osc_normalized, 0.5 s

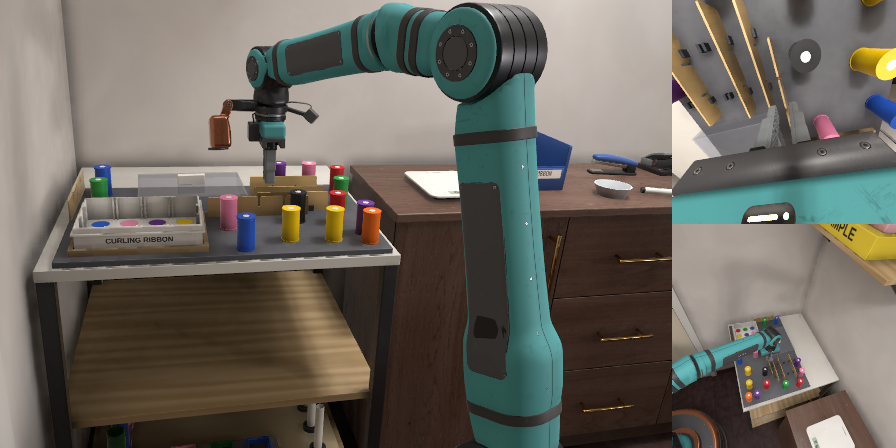R 751 89 102, 0 0 -100, -97 26 0, 16. Camera -419 592 481, 81 -47 -35, -48 -88 6

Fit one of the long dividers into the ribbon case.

[0.000, -0.002, -0.185, 0.000, 0.000, 0.000, 0.71]
